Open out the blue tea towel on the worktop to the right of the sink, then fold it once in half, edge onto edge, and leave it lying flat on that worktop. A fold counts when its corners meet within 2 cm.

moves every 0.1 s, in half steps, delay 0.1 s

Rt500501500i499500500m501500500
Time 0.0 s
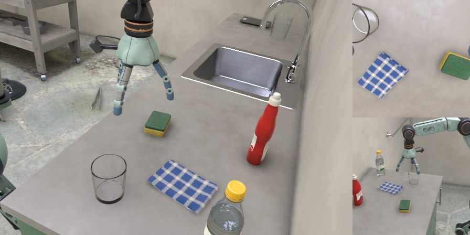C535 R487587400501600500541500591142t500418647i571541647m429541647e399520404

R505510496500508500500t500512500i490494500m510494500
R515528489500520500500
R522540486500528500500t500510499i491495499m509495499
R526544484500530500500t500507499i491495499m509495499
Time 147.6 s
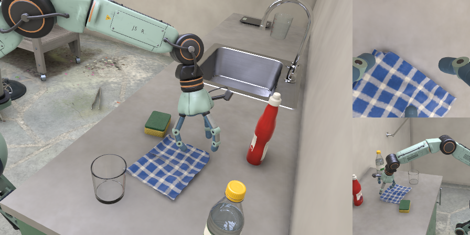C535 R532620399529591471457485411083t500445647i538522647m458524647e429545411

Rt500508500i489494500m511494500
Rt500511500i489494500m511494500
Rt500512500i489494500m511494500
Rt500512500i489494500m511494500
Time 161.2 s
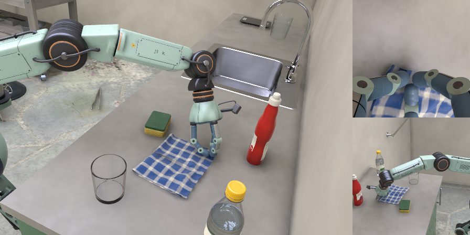C535 R540633406523586454443473422006t500488645i509505644m491505645e441568421

R498490501
Rt500497501
R500500500
hold
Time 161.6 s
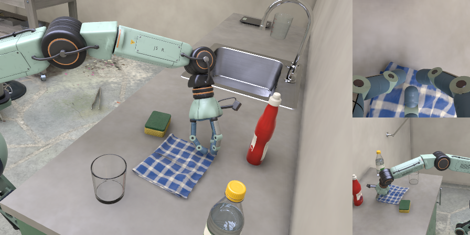C535 R540631406523586454443473422015t500484646i513508646m487508646e440567421

R499496498t500492500i507504500m493504500
R494478496t500480500i517510500m482510500
R484462489503502501500t500471500i526515500m473515500
R471460478513504501500t500465500i532518500m468518500
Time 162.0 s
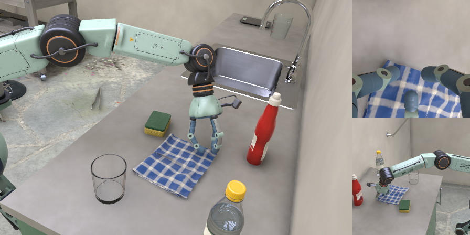C535 R539627405523586454443474422040t500471647i523514646m476514646e440565421

R462470466523508499500t500473500i526515500m475514500
R460484463528510499500i516509500
R462494462532512499500
R464500461533512501500
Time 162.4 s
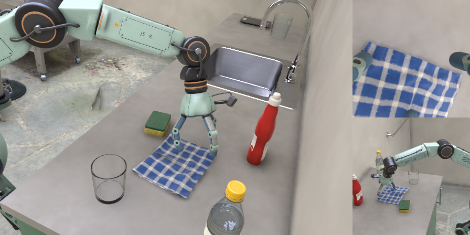C535 R531622399522592468438488422104t500439647i552530647m448530647e433551413

R461500460534514503500m499501500
R461500460532514504500
R464500461532512504500
R462502462532512504500
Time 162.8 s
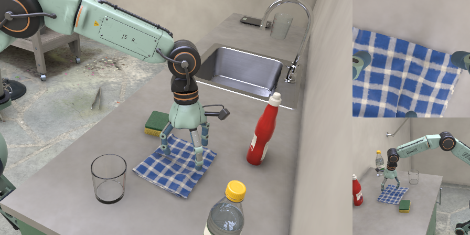C535 R523623390519598490430506428107t500439647i553531647m447530647e427543403

R464500461530512504500
R465500465528512505500
R472502471527510506500
R485502485
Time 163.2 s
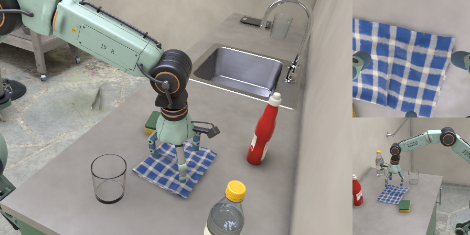C535 R514623383516598510424519438107t500439647i553531647m447531647e422539395

R496500495
R501500502500500500500
hold
R500504500t500497500i503502500m497502500
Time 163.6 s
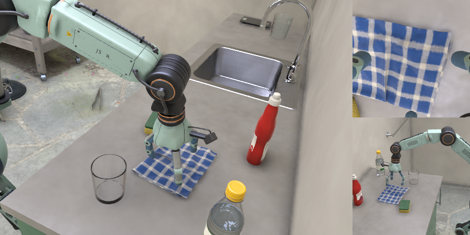C535 R513623382515598514423521440107t500439647i553531647m447531647e422539392

R500520500500498500500
R501538502500494500500
R501544502
R501540502500496500500
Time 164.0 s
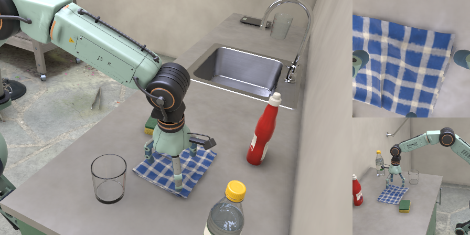C535 R513628382515598515425521438113t500436647i556532647m444532647e423541392

R500532500
R500522500
R500510500
hold
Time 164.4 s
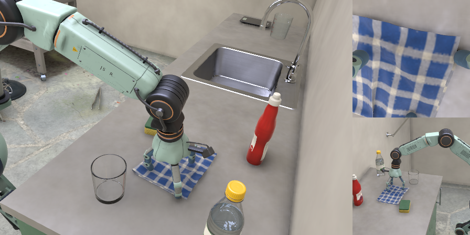C535 R513634382515598514425521437113t500436647i556532646m444532647e424543392

hold
R495506509503494501500t500494500i506504500m495503500
R491504515503490501500t500491500i510506500m492505500
R492504512i509506500
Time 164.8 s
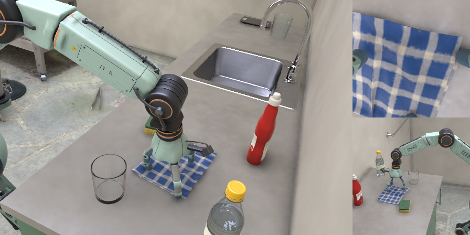C535 R513634383515598514427521435120t500432647i559534646m442534647e424542392

R497504503503498501500i507505500
hold
hold
hold
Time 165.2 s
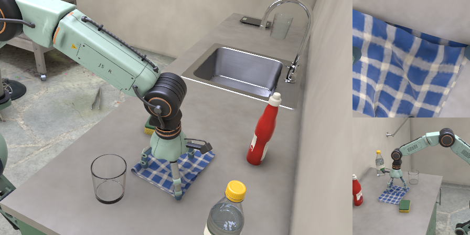C535 R512634384515598515428521433133t500427647i567538646m437537647e423541393

Ri499501500
Ri499500500
R499500498i498500500
R499488498i497500500
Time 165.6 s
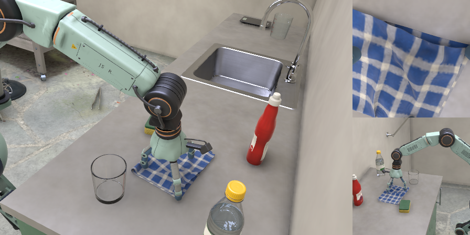C535 R512634384514598515428521433133t500427647i567538646m437537647e423542393

R501468502503498501500i497499500
R504448509500496500500
R512448532496484502500i499499500
R521470565490462502500
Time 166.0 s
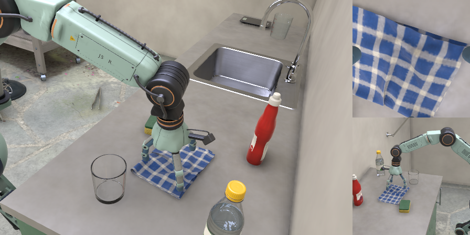C535 R513626386514598515430520431131t500427647i564538646m437537647e422540393

R529494588488448503500
R532502595489442505500
R531504593489440505500
R529506592490442507500
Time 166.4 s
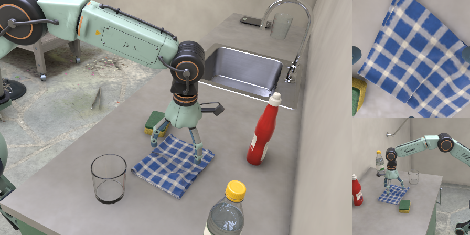C535 R519624405505599510463512408131t500427647i564537646m437537647e429546402

R526506580493450505500
R521504563495462504500
R512502538497476503500
R505502517
